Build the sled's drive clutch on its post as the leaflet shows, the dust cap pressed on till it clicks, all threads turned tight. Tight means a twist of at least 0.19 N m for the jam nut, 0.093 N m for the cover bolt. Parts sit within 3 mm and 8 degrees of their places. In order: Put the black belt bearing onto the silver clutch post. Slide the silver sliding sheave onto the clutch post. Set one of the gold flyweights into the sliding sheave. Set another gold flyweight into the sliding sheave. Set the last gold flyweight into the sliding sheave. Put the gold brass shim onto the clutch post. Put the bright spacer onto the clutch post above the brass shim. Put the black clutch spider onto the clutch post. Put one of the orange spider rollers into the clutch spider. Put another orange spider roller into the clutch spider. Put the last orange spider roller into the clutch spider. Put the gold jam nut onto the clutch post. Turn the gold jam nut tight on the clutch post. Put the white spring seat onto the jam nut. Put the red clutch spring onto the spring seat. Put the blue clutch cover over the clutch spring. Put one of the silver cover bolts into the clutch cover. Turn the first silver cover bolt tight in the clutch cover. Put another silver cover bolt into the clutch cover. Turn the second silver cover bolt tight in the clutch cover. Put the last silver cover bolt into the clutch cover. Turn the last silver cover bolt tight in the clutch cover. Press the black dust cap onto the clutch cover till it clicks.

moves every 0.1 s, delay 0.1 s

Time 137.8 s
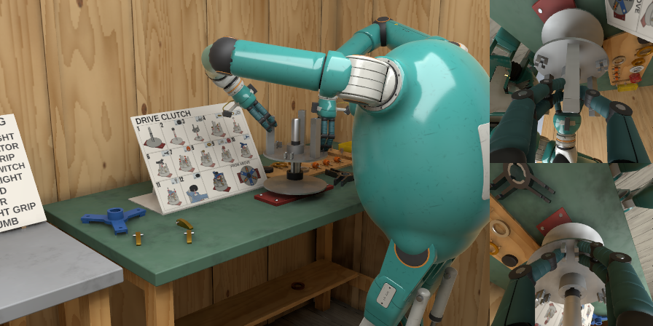C515 R560616716489599500519502402019t500480645i512516646m488516646e615532766 L519598707566574513480501598016t500517645i512484646m488484646e491538628

R500514499e497509501 L500515499
R500508499e499505500 L500509500
R500506499e499504500 L501508499
R500504500e499502500 L501505500
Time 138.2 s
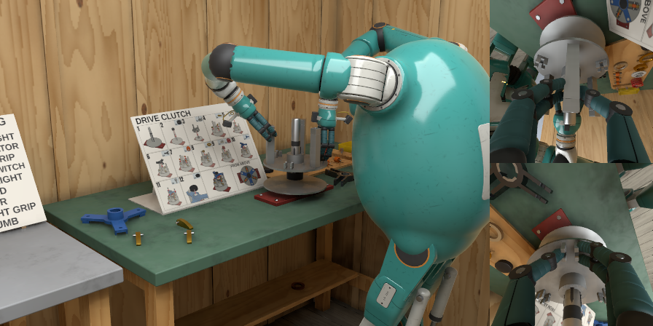C515 R560622716489599500519502402019t500480645i512516646m488516646e614535766 L519604707566574513479501598016t500517645i512484646m488484646e491541628

R500503499e499502501 L500503500
Re500501501 L500501500
hold
hold
R500499500
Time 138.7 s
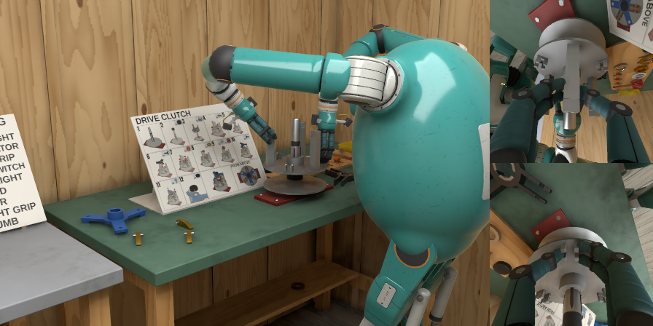C515 R560623716489599500519502402019t500480645i512516646m488516646e614536766 L519606707566574513479501598016t500517645i512484646m488484646e491542628

L501500500
hold
R500502500499500500500t500517493i500487495m500488495 L501503500t500483493i500513495m500514494
Rt500506498i500496499m500496499 Lt500494498i500505499m500505499
Rt500499500i500501500m500501500 Lt500501500i500499500m500499500
Rt500498500i500502500m500502500 Lt500502500i500498500m500498500
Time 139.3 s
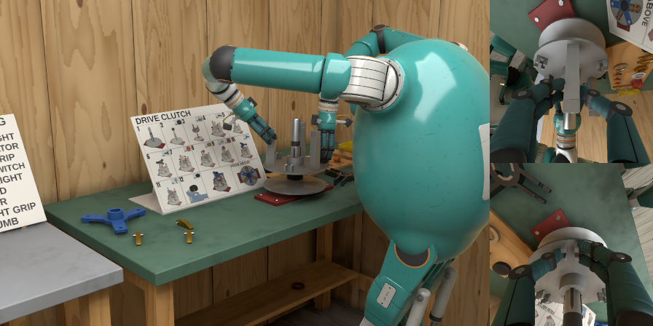C515 R560623716489599499519501402021t500479645i512517646m488517646e614537767 L519606707566574514479500598018t500518645i512483646m488483646e491542629

Rt500497500i500503500m500503500 Lt500503500i500497500m500497500
R500501500t500496500i500504500m500504500 Lt500504500i500496500m500496500
Rt500494500i500509501m500507501 Lt500506500i500495500m500495500
Rt500496500i500510501 Li500495500
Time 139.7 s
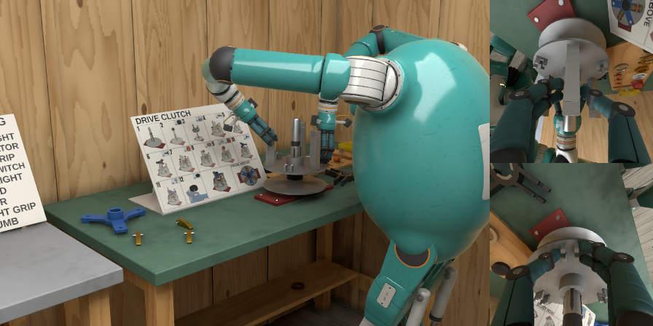C515 R560624716489599499519501402029t500475645i512520645m488521646e614537767 L520607707566574513479501598026t500523645i512479646m488479646e491542629

Ri500511501 Lm500497500
Ri500510501m500503500
Li500499501m500499501
Ri500506502
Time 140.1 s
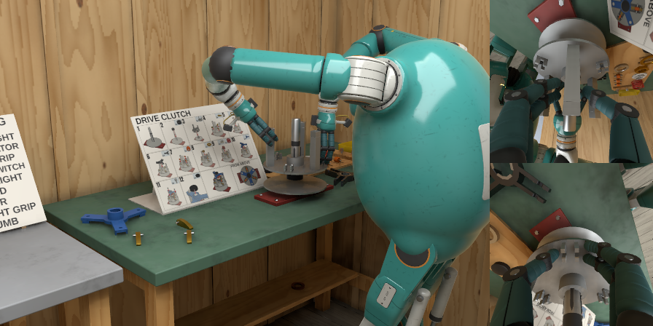C515 R560624716489599499520501402038t500473645i512529646m488526647e614537767 L519607707566574513479501598033t500526645i512476646m488476646e491542629

hold
Ri500503502
hold
Ri500502501
Ri500502501
L500499500
Ri500501501 L500498500
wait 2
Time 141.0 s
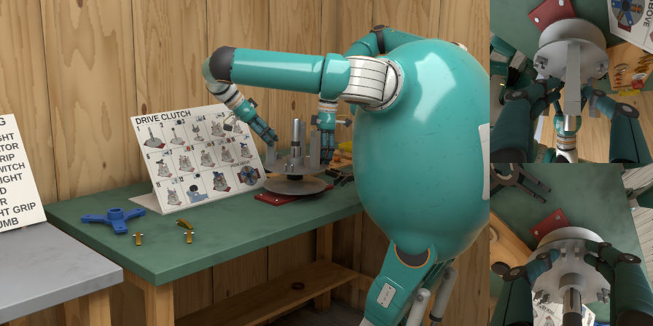C515 R560624716489599498520501402038t500473645i512528647m488526647e614537767 L519606707566574513479501598033t500526645i512475647m488476647e491542628

Ri500501501
hold
R500496500i500500501 L500495500
R501487498 L500485500
R502479501i500499500e506483499 L500473500
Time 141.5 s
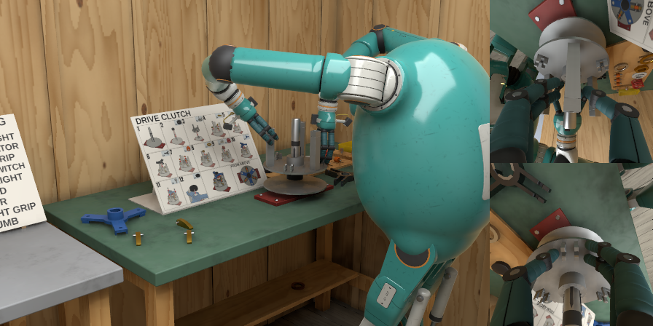C515 R560621716489599499520501402038t500473645i512528648m488526647e614535767 L519603707566574514479501598033t500526645i512475647m488476647e491541628

R505475507i500498499 L500465500
R511472517500500499500 L497470495
R518470529500500498500 L490484488500501501500
R522470537500500498500 L481500479499503503500i500502499m500501499
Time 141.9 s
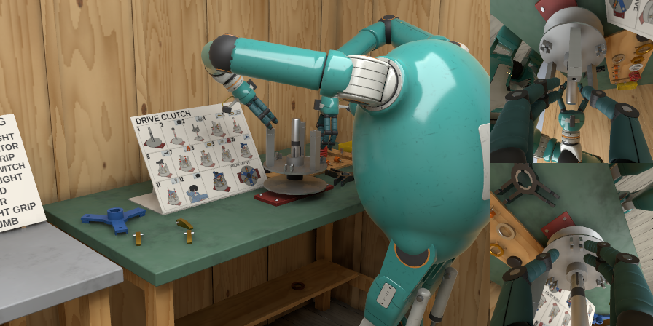C515 R564609723490599499519501402037t500473645i512526647m488527647e625527769 L517592705565575513480500598033t500526645i512475647m488476647e491535625

R524470540500500498500 L472512469499507507500t500494498i500506498m500506498e497496484
R524471542500500497500 L467520462499512512500t500498501i500504500m500504500e497495483
R525471542500500497500 L465523459499517516500t500495499i500504499m500504499e498495484
R525472542501500497500 L464527458499519519500t500487496i500510497m500510497e498496482
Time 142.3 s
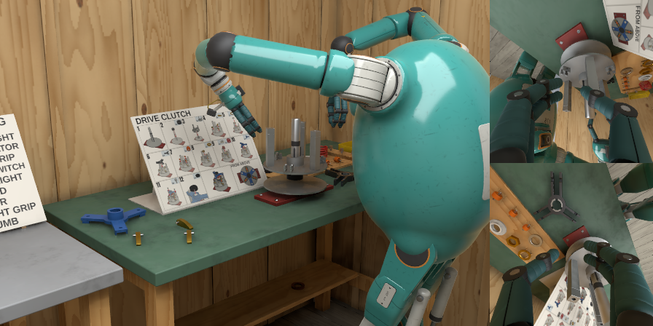C515 R575596742493600499520500402037t500473645i512526647m488527647e647522770 L504600688553585502497500600026t500523645i512480646m488480646e489533617

R525472543501500497500 L464527458501520520500t500498500i500502500m500501500e499495477
R525473543500500497500 L465529458502520520500t500493498i500506499m500506499
R524473543501500497500 L465529458504519520500t500507503i500495502m500495502
R524475541501500497500 L465530458505519519500t500505502
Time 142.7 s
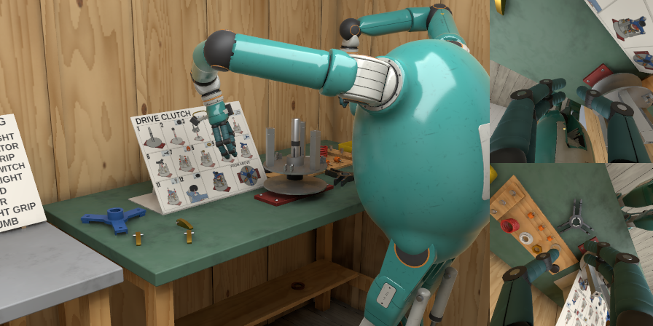C515 R587584761496600499520500402037t500473645i512526647m488527647e663520767 L487612670525597494527500596014t500516643i512485645m488485645e489532605

R522476538501500497500 L465530458506520519500
R518481531 L466531458508520518500m500497501
R512487522500500498500 L466532458510520517500e508503453
R507493512 L469531461510519516500
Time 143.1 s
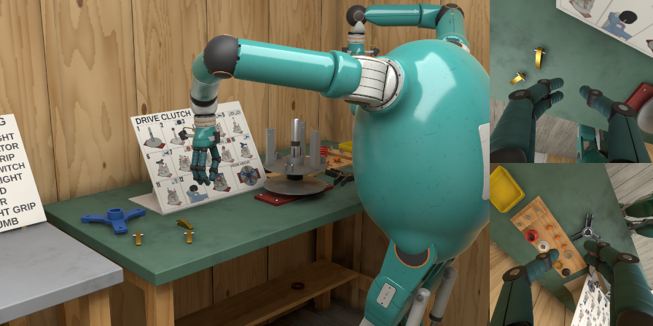C515 R595575775499600500520500402037t500473645i512526647m488527647e669520766 L472626651497600502555500584024t500521645i512480646m488480646e491534586

L473530466510516514500
R500499501 L479525474509513510500
L487519483506509507500
L493512492504505504500
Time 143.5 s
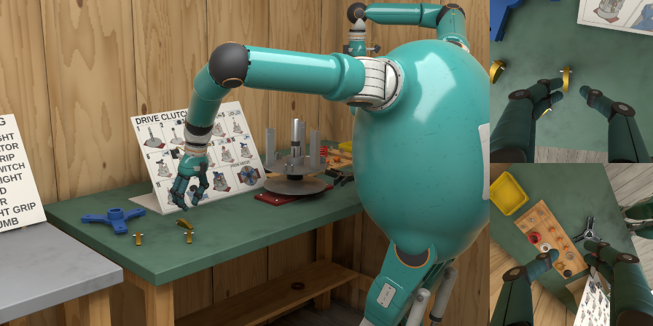C515 R595574776500600500520500402037t500473645i512526647m488527647e669520766 L462637640483597517571500571024t500521645i512480646m488480647e494537574

L498506498
hold
hold
L501504499499498500500t500499500m500501500
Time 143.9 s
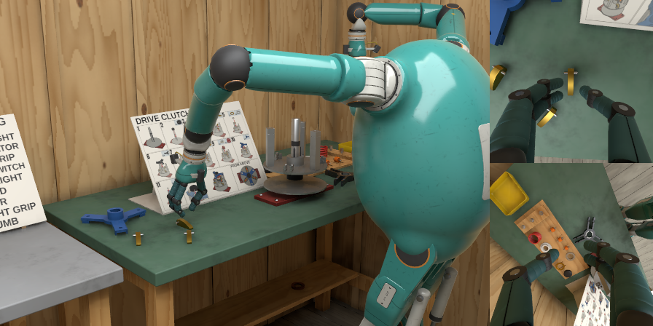C515 R595574776500600500520500402037t500473645i512526647m488527647e669520766 L461639639482597519572500570024t500521645i512480646m488480647e494538573

L501510498499497500500t500499500
L500516498500497500500t500495498i500503499m500504499
L500518499500498500500t500498500i500502500m500502500
L500516499t500495498i500504499m500504499
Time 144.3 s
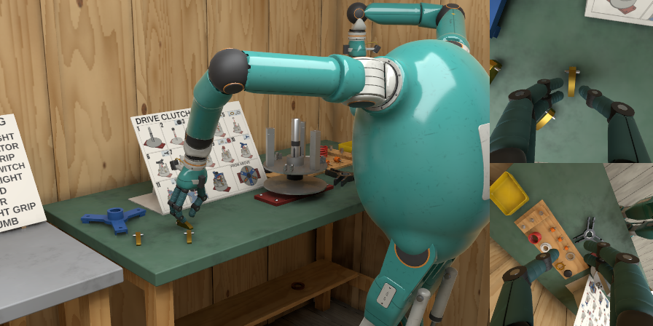C515 R595574776500600500520500402037t500473645i512526647m488527647e669520766 L462645639482597517569500572019t500518644i512482646m488482646e493540575

L500511500500499501500t500490497i500507498m500508498
L500505500t500501501i500500501m500499501
L501502500t500504502m500498501
Lt500507503m500496502
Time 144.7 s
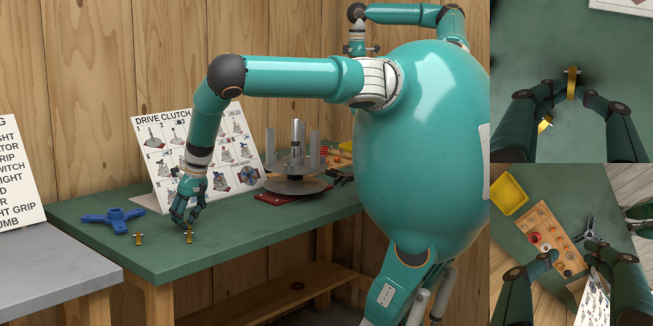C515 R595574776500600500520500402037t500473645i512526647m488527647e669520766 L462648638481597517569501573015t500516645i512484646m488484646e493542576

L500500500t500502501i500504500m500499500
Li500505500
Li500505500
Li500505500
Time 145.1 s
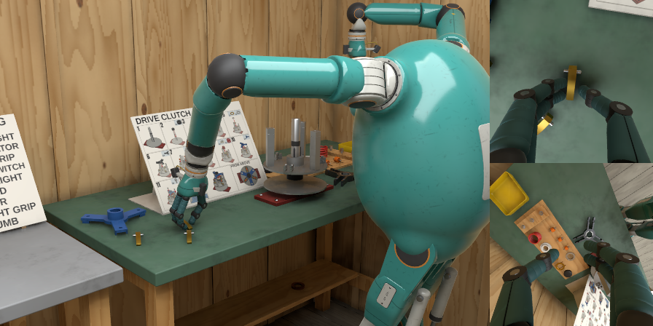C515 R595574776500600500520500402037t500473645i512526647m488527647e669520766 L462648638481597517569501573016t500519646i512487647m488484646e493542576

Lt500491497i500506498m500506499
Lt500482492i500512494m500513495
Lt500475488i500516492m500519493
Lt500480490i500516492m500516493
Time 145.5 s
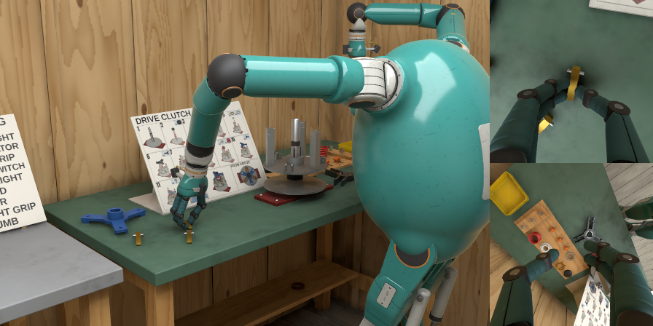C515 R595574776500600500520500402037t500473645i512526647m488527647e669520766 L462648638481597517569501573007t500513644i512490646m488487645e493542576

Li500517492
Lm500516493
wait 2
L500499501501500499500
L500499501501501499500
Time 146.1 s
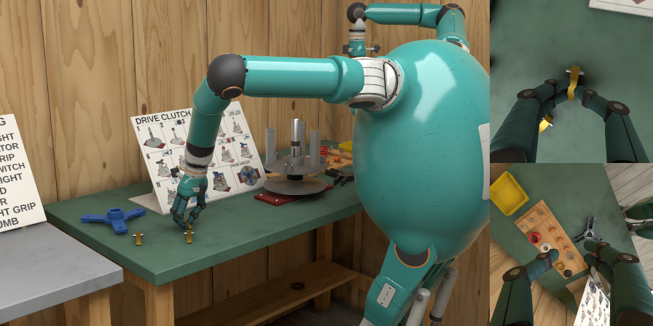C515 R595574776500600500520500402037t500473645i512526647m488527647e669520766 L462648638481597517569501573006t500512644i512490645m488488645e493542576

hold
L500499500
hold
hold
hold
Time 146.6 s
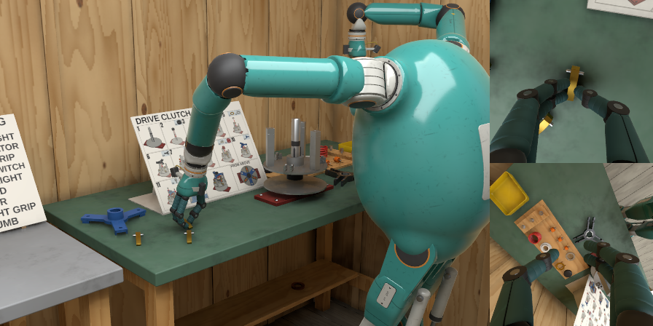C515 R595574776500600500520500402037t500473645i512526647m488527647e669520766 L462648639482597518569500572006t500512644i512490645m488488645e493542576

L501492501
L504482505
L512473515499500499500e501486502
Re500496499 L520467524e500485507
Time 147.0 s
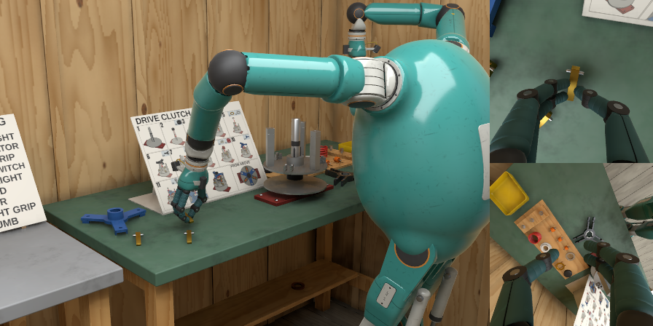C515 R595574776500600500520500402037t500473645i512526647m488527647e669520766 L464641642482597518569500572006t500512644i512490645m488488645e493538576

L525463532497500498500e497487515
L528462535495499497500e495487522
L530464537493500495500e493488530
L529462539493500495500e494487535
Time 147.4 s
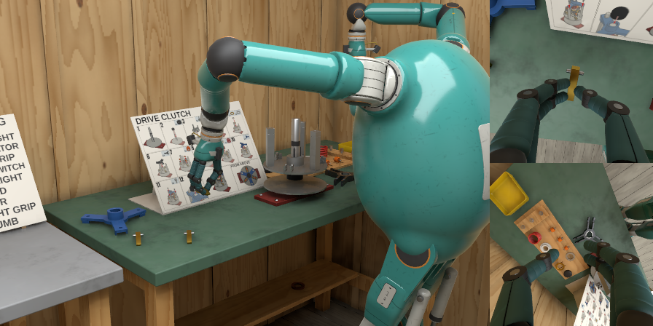C515 R595574776500600500520500402037t500473645i512526647m488527647e669519766 L476624657486598511569501573006t500512644i512490645m488488645e492532584

L530465539493500495500e495487540
L531465539493500495500e497486543
L531466539493499495500e500487546
L531467539493499495500e503487547
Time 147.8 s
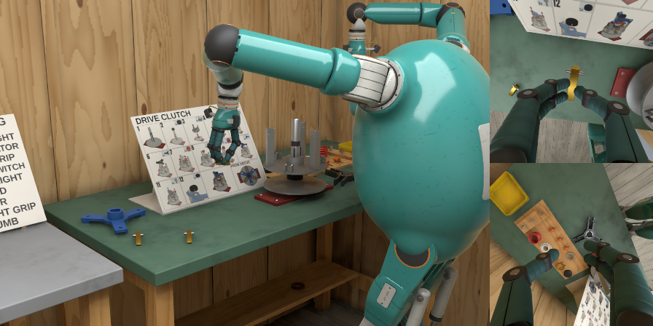C515 R595574776500600500520500402037t500473645i512526647m488527647e669519765 L489609673493600500569504573006t500512644i512490645m488488645e490527603

R500500500 L531468540493500495500e506487549
L532471541493500495500e509490551
L533471542493500495500e513491552
L533472543493500495500e518492553
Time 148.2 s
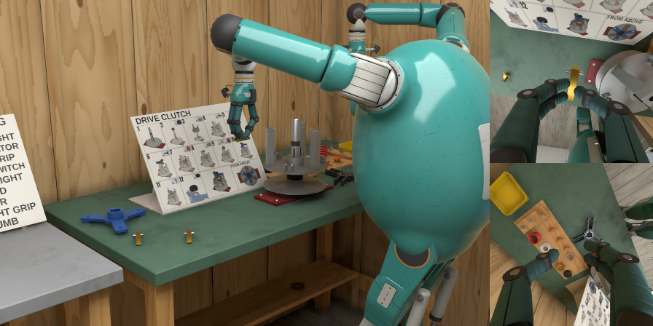C515 R595574776500600500520500402037t500473645i512526647m488527647e669519765 L503595691501599490569507572006t500512644i512490645m488488645e494521625

L534477543493500495500
L535481545494500495500
L535491545494499496500
L534502543494499496500
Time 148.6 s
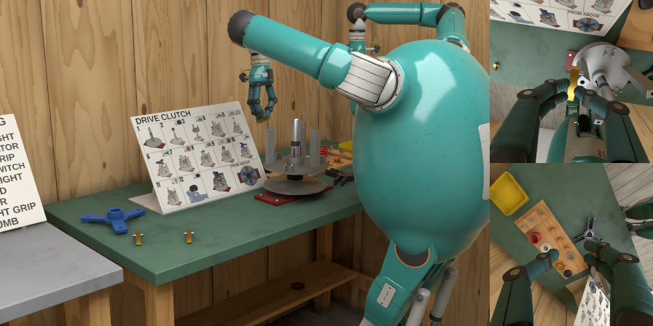C515 R595574776500600500520500402037t500473645i512526647m488527647e669519765 L519587711508598479569509572006t500512644i512490645m488488645e505522649

L529520536495500497500
L521536527496500498500
L512546516498500498500
L505547507
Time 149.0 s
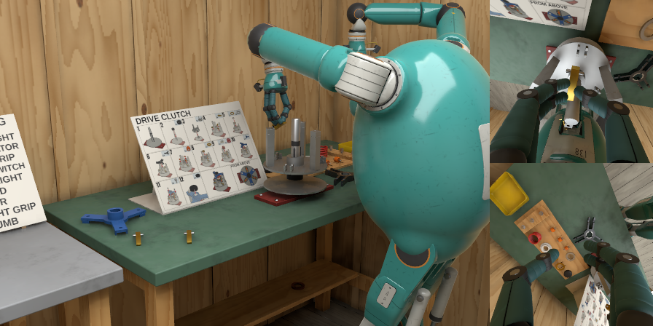C515 R595574776500600500520500402037t500473645i512526647m488527647e669519765 L529601723513595473569511571006t500512644i512490645m488488645e516534666

L501537502
L500523501
L500511501
L500504500
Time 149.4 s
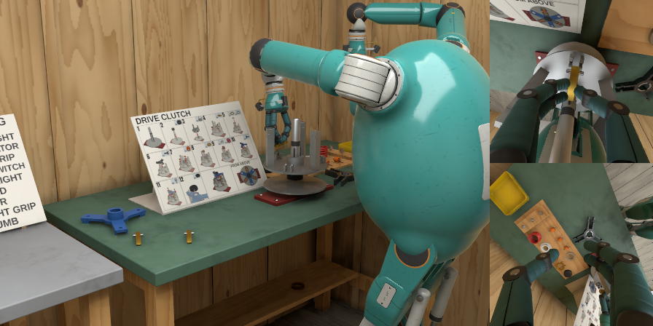C515 R595574776500600500520500402037t500473645i512526647m488527647e669519765 L529612724513595473569511571006t500512644i512490645m488488645e516541667

hold
hold
L499501500
L499503500499499500500
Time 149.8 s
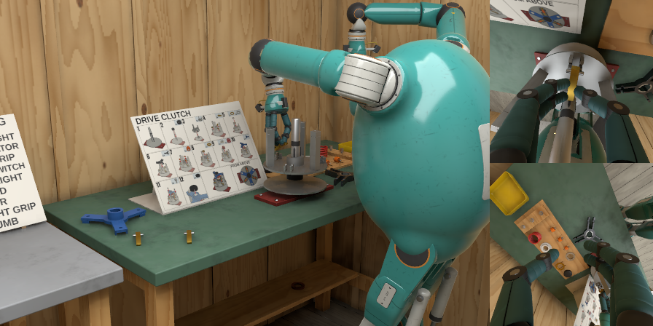C515 R595574776500600500520500402037t500473645i512526647m488527647e669519765 L529613724513596473569511571006t500512644i512490645m488488645e516541667

L500505499498499500500
L500505499t500482492m500517493
L500505500499500500500
L500505500
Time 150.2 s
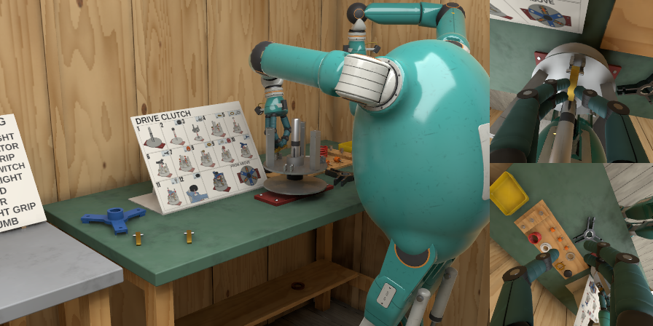C515 R595574776500600500520500402037t500473645i512526647m488527647e669519765 L529615723513595471569512572006t500513644i512490645m488488645e517542668

L500506500
L500506500
L500499500
hold
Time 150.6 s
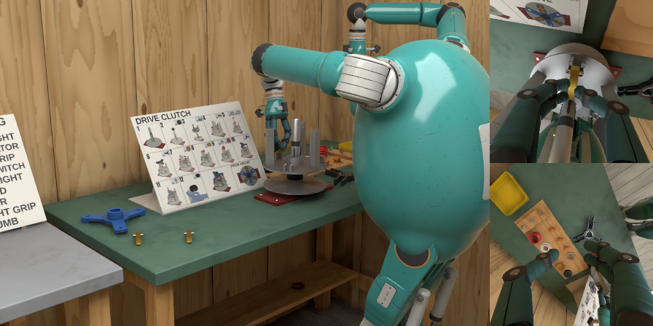C515 R595574776500600500520500402037t500473645i512526647m488527647e669519765 L529616723513595471569512572006t500513644i512491645m488489645e517543668

hold
hold
hold
hold
L499496500
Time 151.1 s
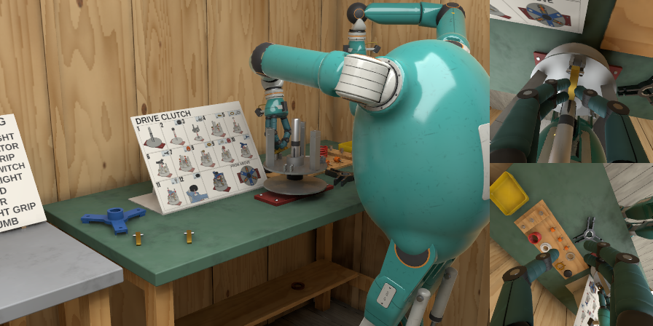C515 R595574776500600500520500402037t500473645i512526647m488527647e669519765 L529616723513595471569512572006t500513644i512491645m488489645e517543668

L500493500
L500494500
hold
hold
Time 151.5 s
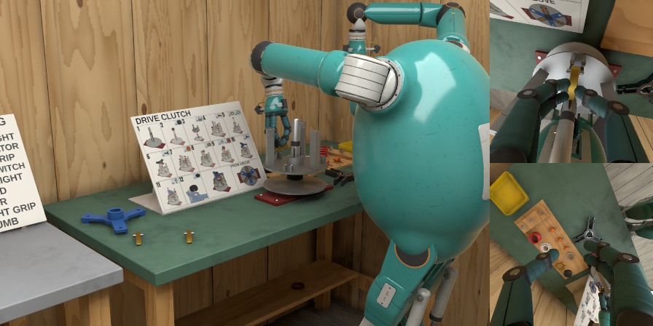C515 R595574776500600500520500402037t500473645i512526647m488527647e669519765 L529614723513595471569512572006t500513644i512491645m488489645e517542668

L500500501500500499500
L500501501498501496500
L500503501497502493500
L500504501497501495500
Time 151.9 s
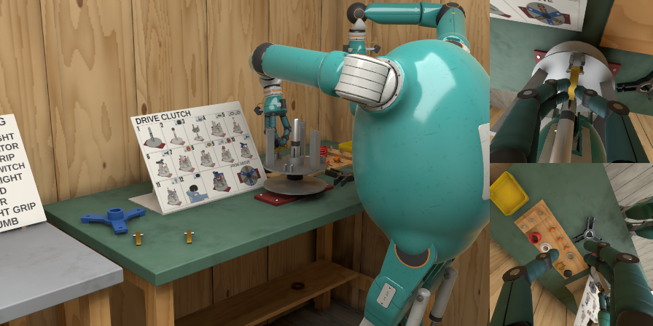C515 R595574776500600500520500402037t500473645i512526647m488527647e669519765 L529614724518593469570510570006t500513644i512491645m488489645e518544669

L500504501
L500504500
L500505499
L500506500
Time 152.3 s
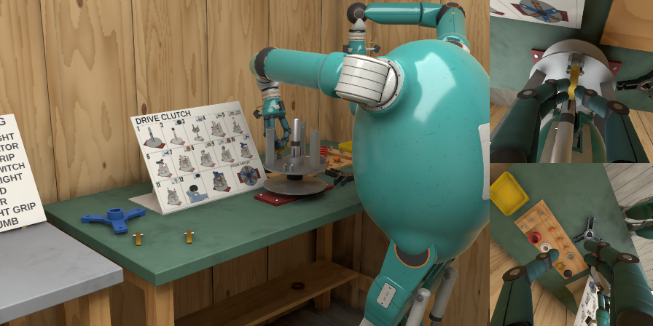C515 R595574776500600500520500402037t500473645i512526647m488527647e669519765 L529616724519593468570510570004t500512644i512490645m488492644e519546670

L500506501t500480490i500518491
L500500500t500489496i500511496m500508497
Lt500499500i500501500m500501500
L499499501t500502500i500499500m500499500
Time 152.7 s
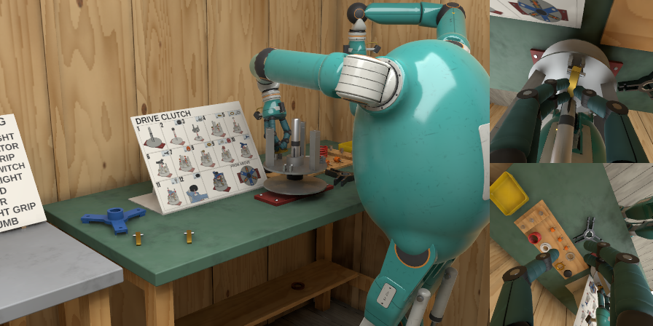C515 R595574776500600500520500402037t500473645i512526647m488527647e669519765 L529616723519593468571510570005t500512644i512489646m488491645e519546670

Lt500503500i500498500m500497500
Lt500504500i500498499m500497499
hold
Li500497500m500497500
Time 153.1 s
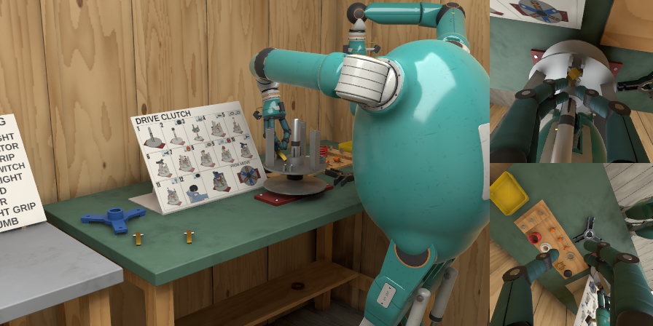C515 R595574776500600500520500402037t500473645i512526647m488527647e669519765 L529616724519593468570510570011t500516645i512487646m488488645e519547670

Lt500501500i500496500m500496501
Lt500505501i500493501m500493502
Lt500509501i500491501m500489502
Li500492501
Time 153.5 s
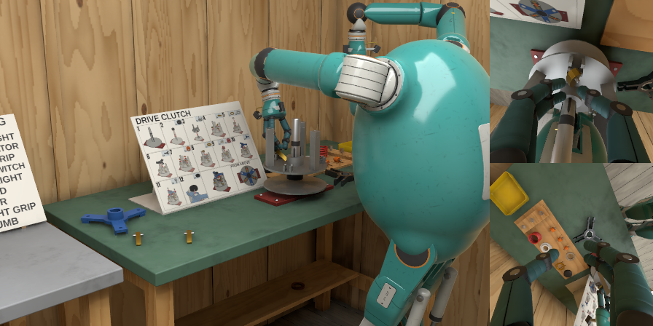C515 R595574776500600500520500402037t500473645i512526647m488527647e669519765 L529616724519593468570510570021t500520645i512481646m488482646e519546670

hold
Li500497500
hold
L500499500
L499495502
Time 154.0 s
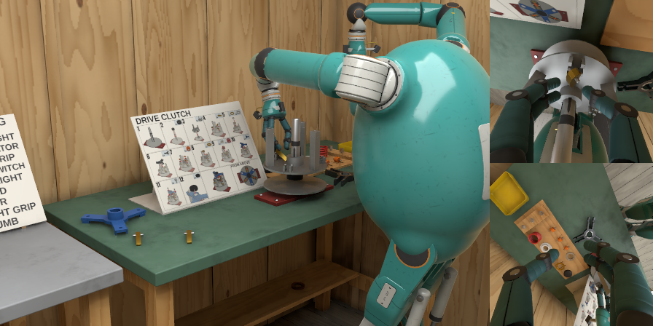C515 R595574776500600500520500402037t500473645i512526647m488527647e669519765 L529616724519593468570510570032t500525646i512476647m488476647e519546670

L498489504
L497483506
L496479507
L496482506
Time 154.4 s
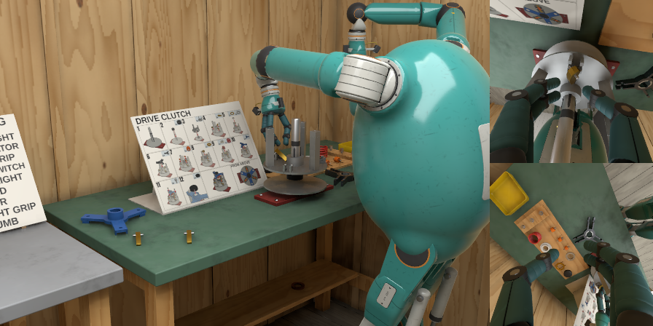C515 R595574776500600500520500402037t500473645i512526647m488527647e669519765 L528611726519593468570510570032t500525646i512475647m488476647e522544672

L497488504
L499493502
hold
hold
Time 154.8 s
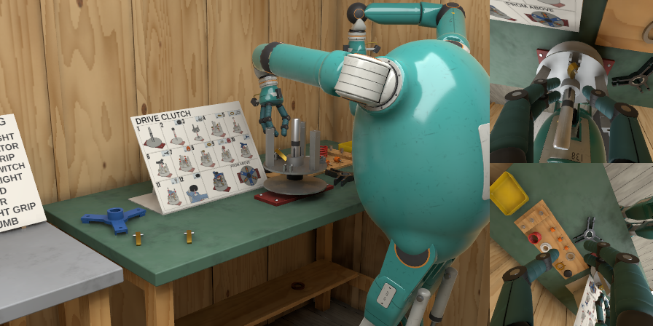C515 R595574776500600500520500402037t500473645i512526647m488527647e669519765 L527606727519593468570510570032t500526646i512475647m488476647e523543673

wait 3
L499501500
hold
L500501500
hold
hold
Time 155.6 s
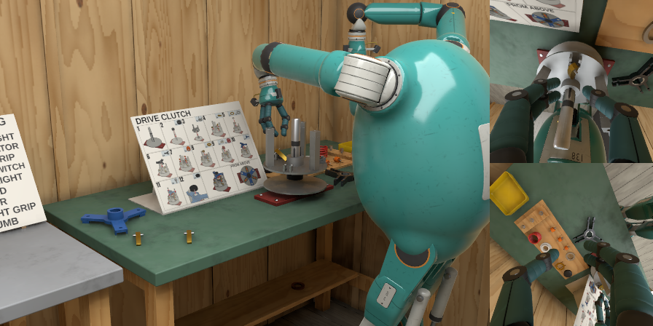C515 R595574776500600500520500402037t500473645i512526647m488527647e669519765 L527606727519593467570510570032t500526646i512475647m488476647e523543673

L499494498501499494500t500495500i500504500m500504500
L498488495502499487500i500505500m500505500
L496482493503498480500t500495500i500505500m500505500
L495480491504497477500t500496499i500503499m500503499
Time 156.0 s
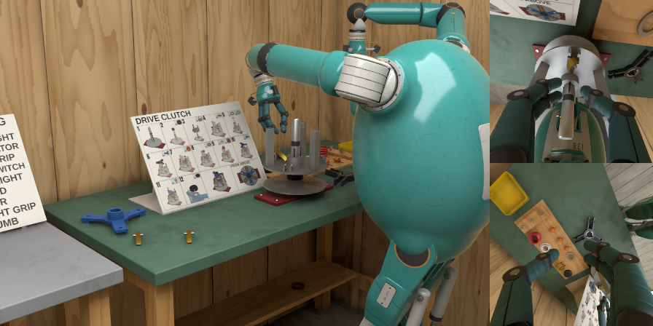C515 R595574776500600500520500402037t500473645i512526647m488527647e669519765 L526601726536589471570495572024t500521646i512479647m488480647e519544670

L496487491504498480500t500490497i500507498m500507498
L498497492503499485500t500499500i500501500m500501500
L499513495501499491500
L500526498i500498501
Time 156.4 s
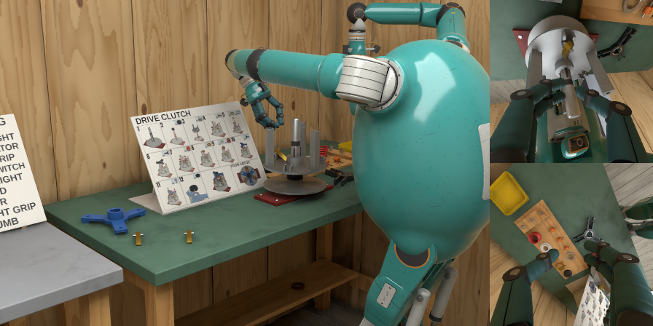C515 R595574776500600500520500402037t500473645i512526647m488527647e669519765 L526600722556579476564476573017t500517645i512482646m488483646e513548665

L501533500
L500532501500500500500t500501500
L500528500
L499521500
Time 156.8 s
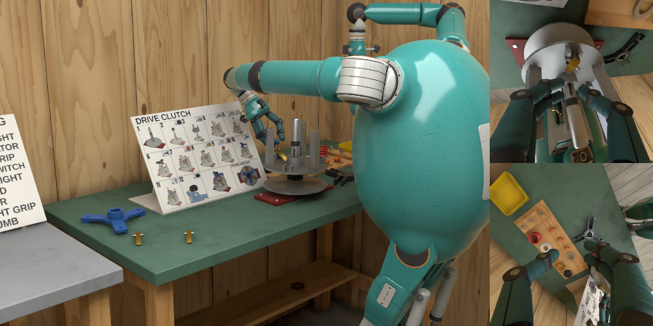C515 R595574776500600500520500402037t500473645i512526647m488527647e669519765 L526614722557578476564476573020t500519645i512482646m488482647e515556666

L500512500
hold
hold
hold
L502503499
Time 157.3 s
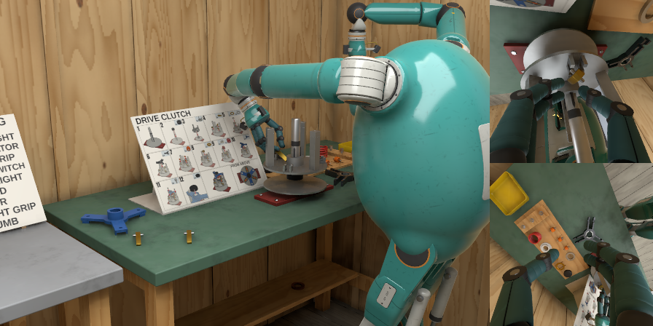C515 R595574776500600500520500402037t500473645i512526647m488527647e669519765 L526617722557579476564476573020t500519645i512482646m488482647e516558667

L505506498
L506508498
L505508498
L505508498
